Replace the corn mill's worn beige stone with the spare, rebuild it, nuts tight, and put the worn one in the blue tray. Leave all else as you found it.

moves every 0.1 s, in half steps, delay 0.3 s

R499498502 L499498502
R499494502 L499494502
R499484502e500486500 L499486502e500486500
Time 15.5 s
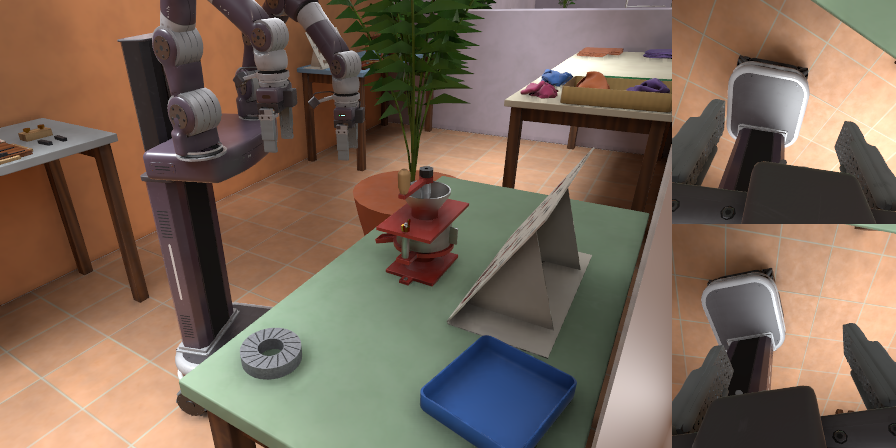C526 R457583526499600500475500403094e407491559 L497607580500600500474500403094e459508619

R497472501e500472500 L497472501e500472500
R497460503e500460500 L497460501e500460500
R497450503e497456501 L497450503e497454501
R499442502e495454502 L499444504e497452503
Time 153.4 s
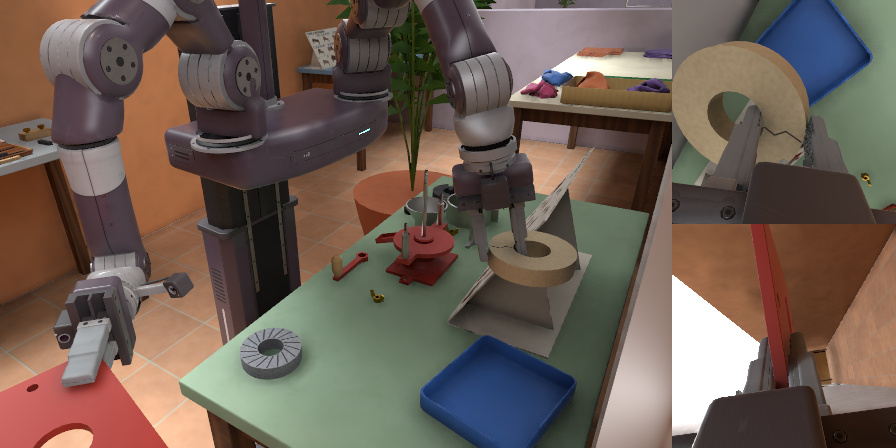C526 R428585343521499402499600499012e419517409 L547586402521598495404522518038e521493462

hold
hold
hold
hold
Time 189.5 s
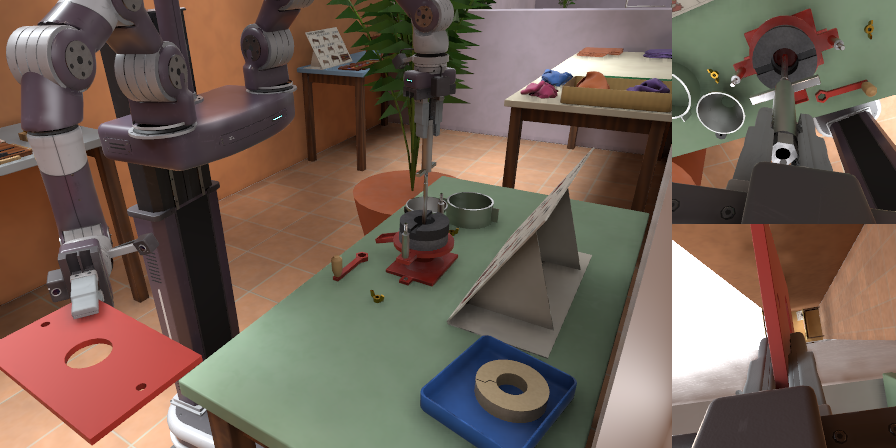C526 R415588373542500409499600499012e392520435 L538576507500600500410500456021e494477540

L499518504
L499540504
L499558504
L499568504
L499574504
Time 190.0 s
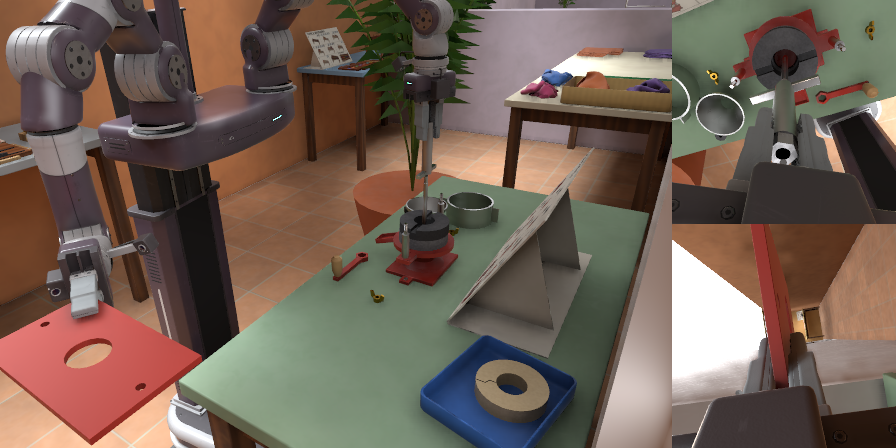C526 R415588373542500409499600499012e392520435 L538580507500600500410500456021e495479539

L499572504
L499564504
L499552504
L499540504
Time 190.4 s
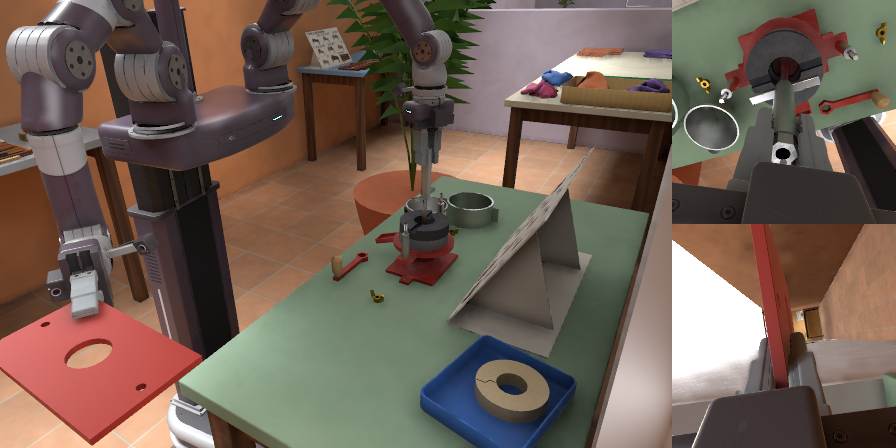C526 R415588373542500409499600499012e392520435 L538594507500600500410500456021e500488535

L499526504
L499512504
hold
hold
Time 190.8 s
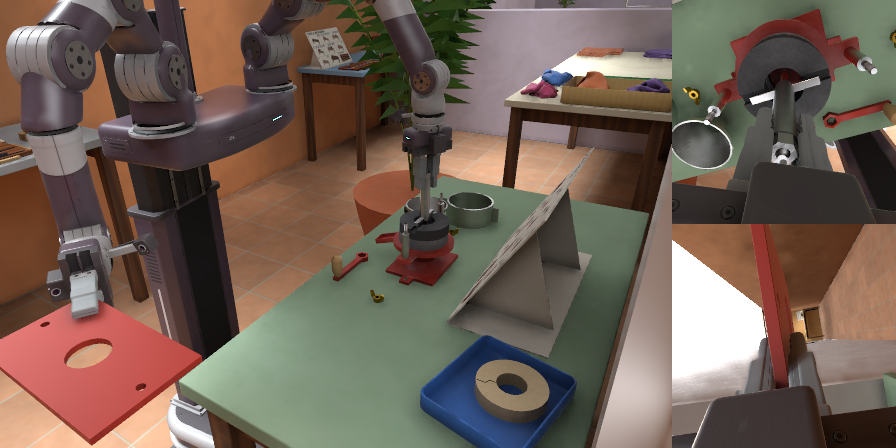C526 R415588373542500409499600499012e392520435 L538606507500600500410500456021e503494533

L499500504500500500521
hold
hold
hold
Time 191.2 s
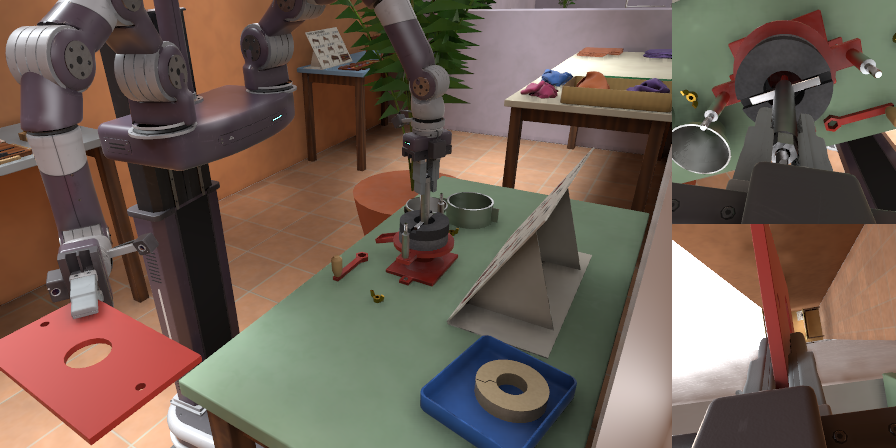C526 R415588373542500409499600499012e392520435 L538607507500600500410500456024e504495533

L499486504
L499466504
L501440504
L502414507
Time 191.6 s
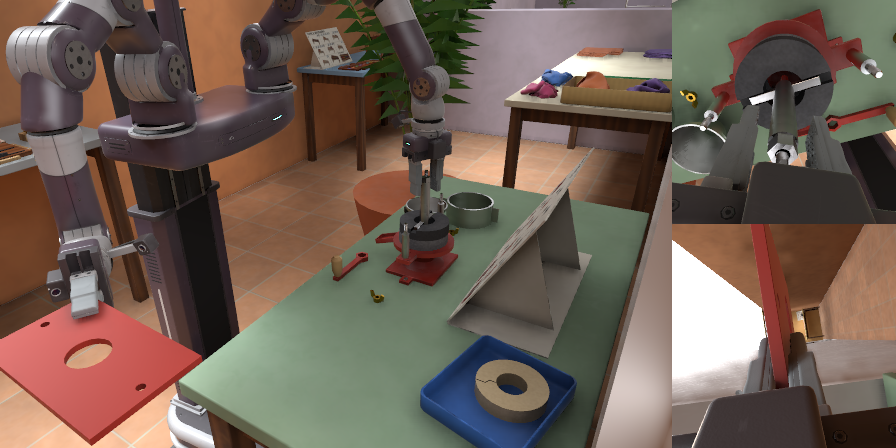C526 R415588373542500409499600499012e392520435 L538607507500600500410500456042e503494533

L507416526500496500484
L519442560500488500500
L529480585500482500500
L533512595501482503500
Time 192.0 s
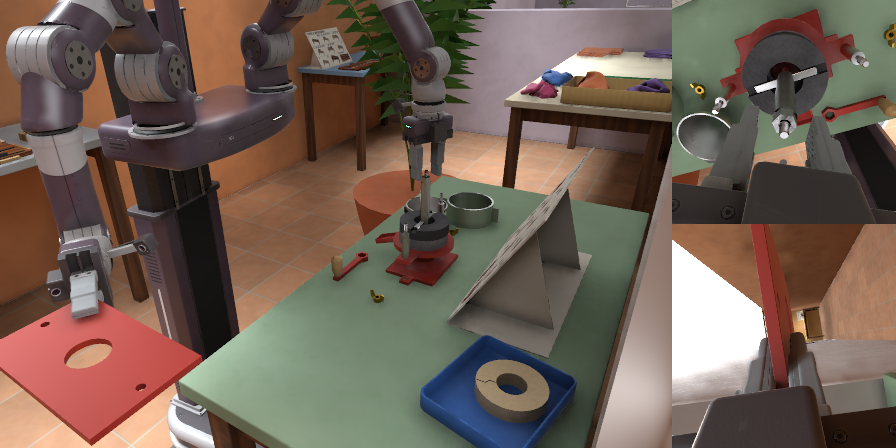C526 R415588373542500409499600499012e392520435 L539593508501600500410500456042e499484538

L533532595501482503500
L533538595500480500500
L533538597501480498500
L533536597501482498500
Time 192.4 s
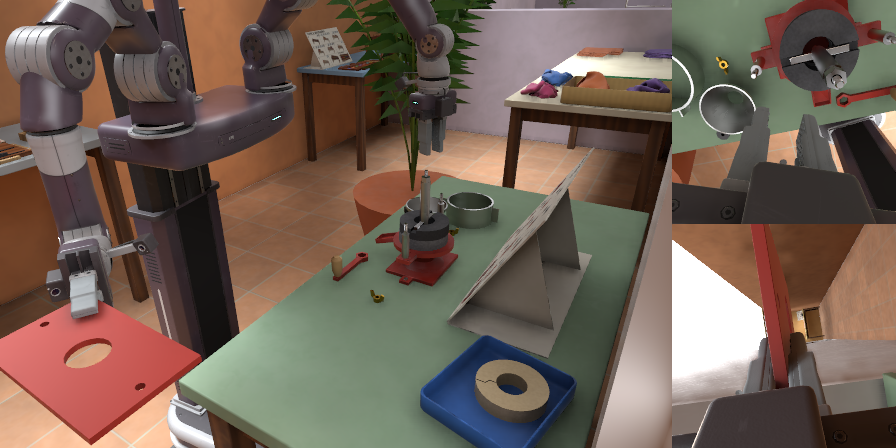C526 R415588373542500409499600499012e392520435 L546591528499600500417499444026e503483548

L533536597501482498500
L534538600503480499500
L535540598503480499500
L532542595501482498500
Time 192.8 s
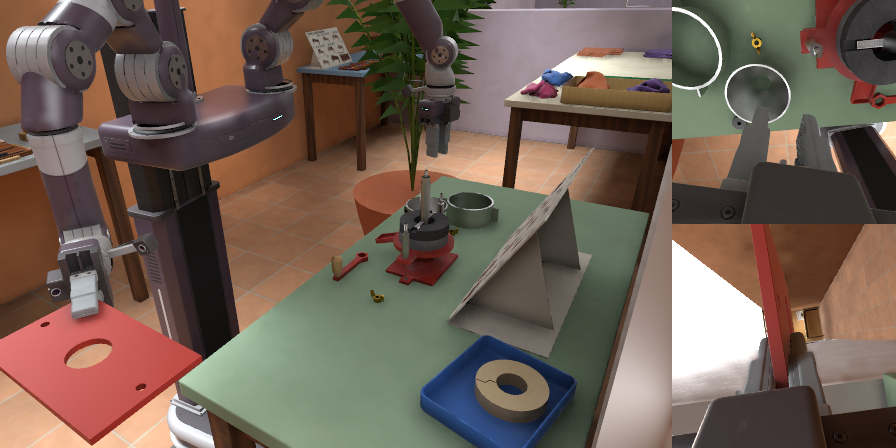C526 R415588373542500409499600499012e392520435 L552598545500600499424499434026e511488558

L531550590501482498500
L528562581501484498500
L522576568501486498500
L515588552503490499500
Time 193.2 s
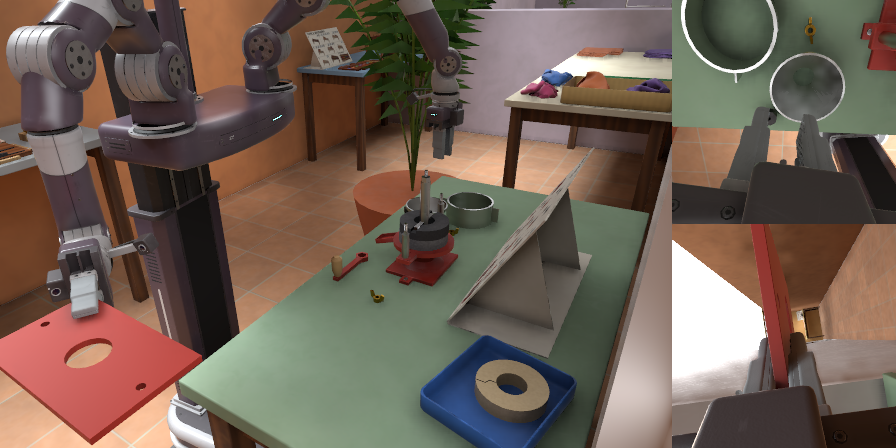C526 R415588373542500409499600499012e392520435 L560609567500600500436500423026e518496569

L509586533503494499500
L505570517
L501542509
L499518504
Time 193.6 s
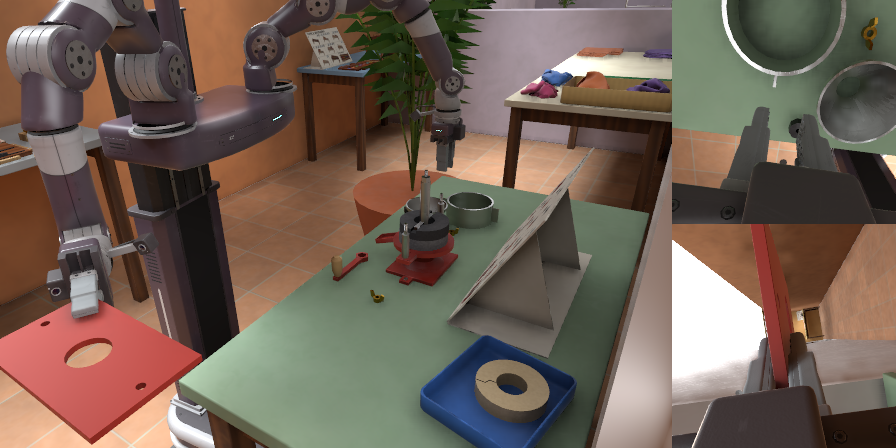C526 R415588373542500409499600499012e392520435 L563624577499600500441500419026e524512576

hold
hold
L499500502
hold
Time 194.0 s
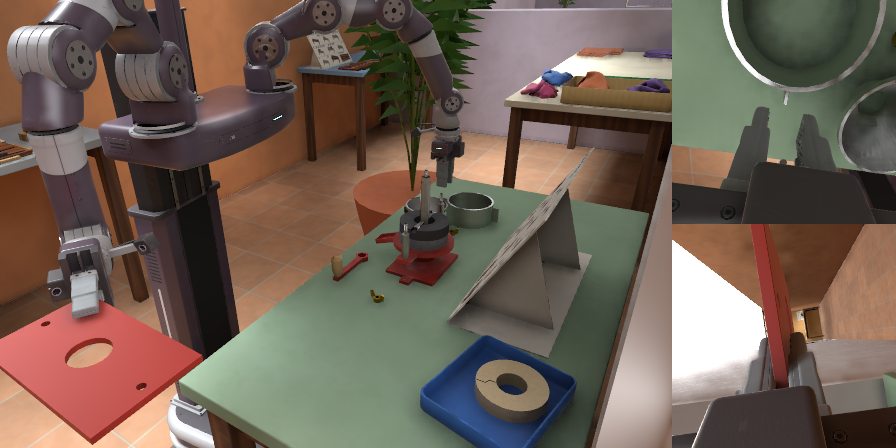C526 R415588373542500409499600499012e392520435 L563632578500600501442500419026e525517576

hold
L499500502
hold
Le509498503
hold
L499500504
L499502504
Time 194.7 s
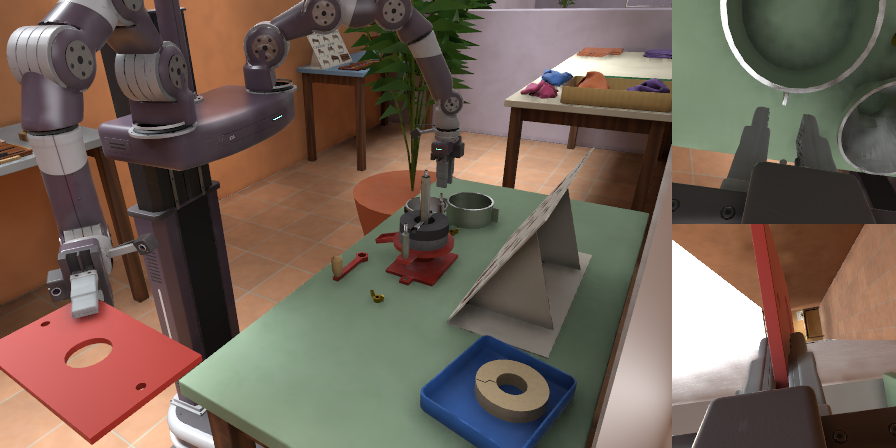C526 R415588373542500409499600499012e392520435 L564632578500600501442501419026e526517576

L499522502498498499500
L497542501
L497550501500498500500
L497548501
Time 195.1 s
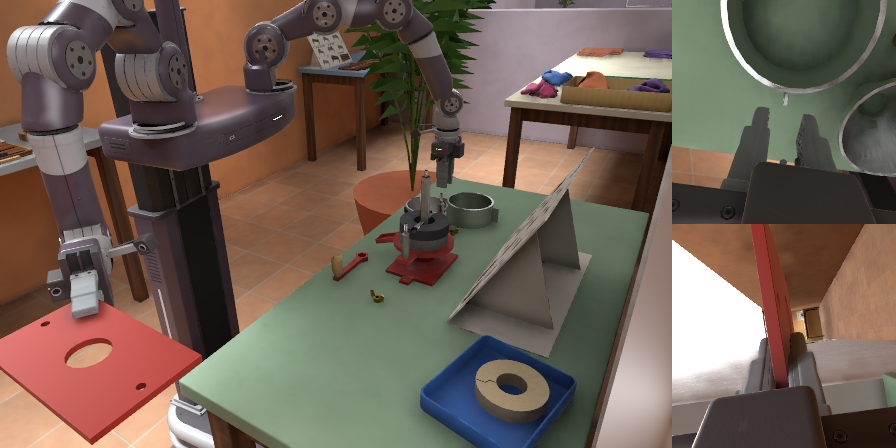C526 R415588373542500409499600499012e392520435 L564633578500600501442501418026e526518576

L497542501
L497536503
L499520502
L499506502
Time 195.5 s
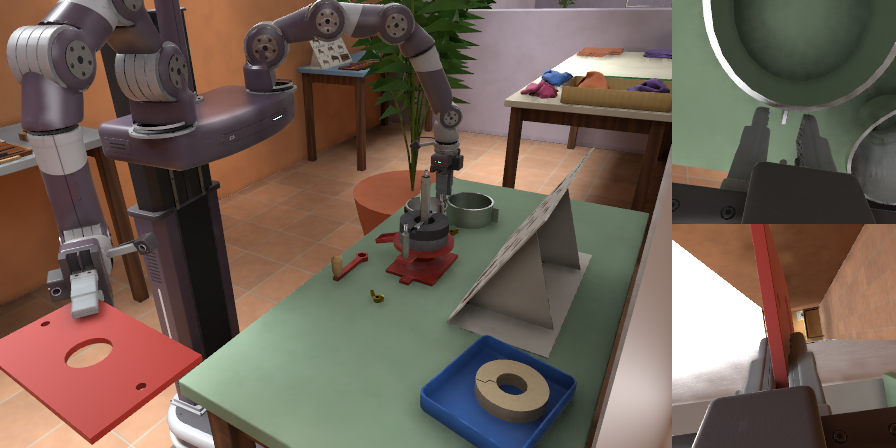C526 R415588373542500409499600499012e392520435 L563644578500600500443500418026e527528576

hold
L499498502500500500474
hold
hold
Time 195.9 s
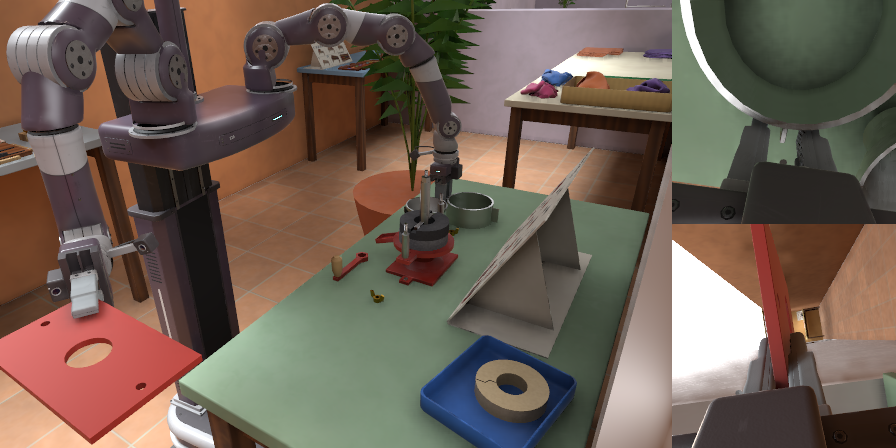C526 R415588373542500409499600499012e392520435 L563648578500600500443500418026e528531576

hold
hold
hold
hold
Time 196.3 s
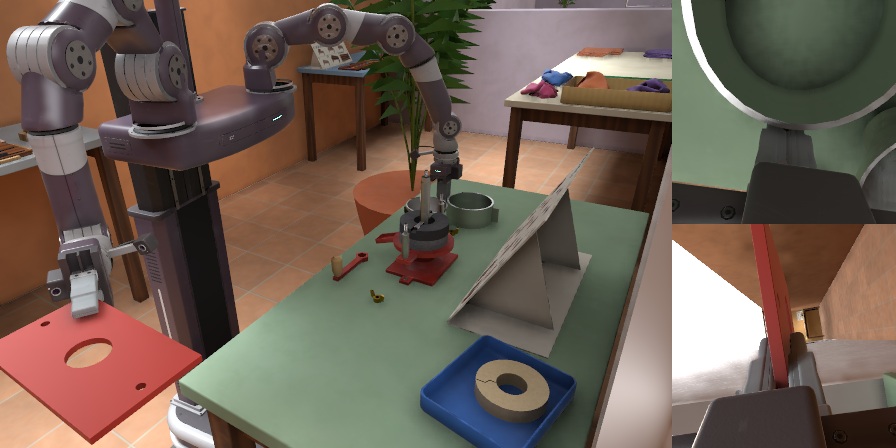C526 R415588373542500409499600499012e392520435 L563648578500600500443500418003e528531576

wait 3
L497474503
L499448504
L501418503
L497398501
L496386499
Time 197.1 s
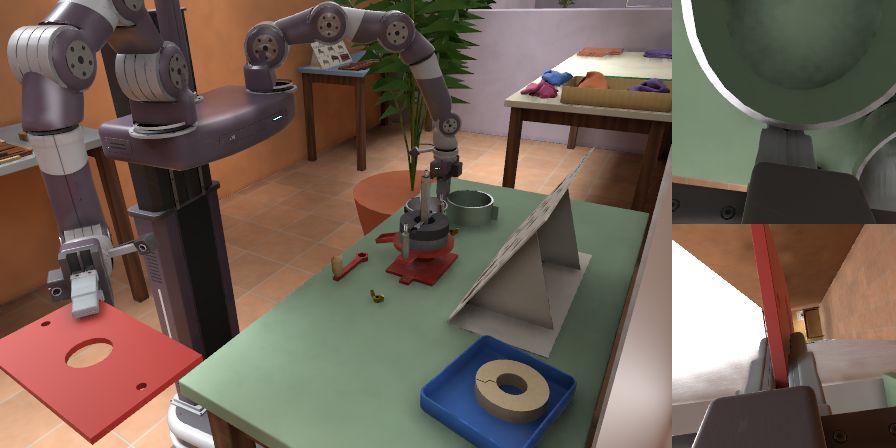C526 R415588373542500409499600499012e392520435 L563642578500600501443501418003e527526576

L495386496
L489392483
L477398468
L464410453
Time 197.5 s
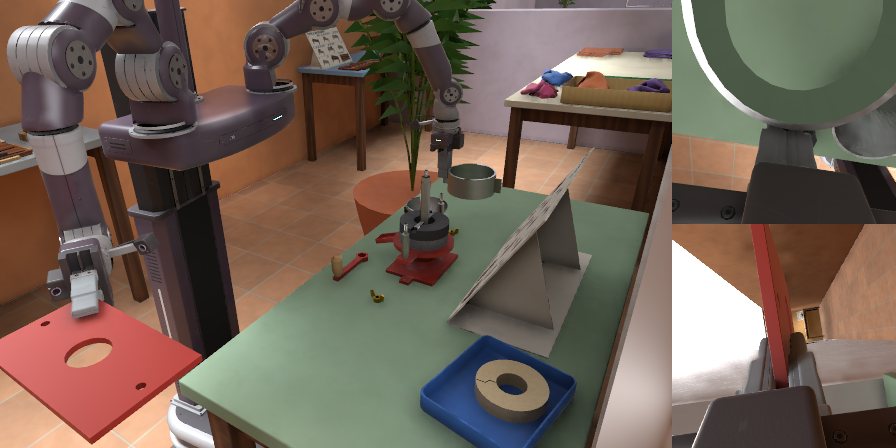C526 R415588373542499409499600499012e392520435 L563620578501600501443501418003e522506576

L454424439497500501500
L446438425
L442450419
L438458418
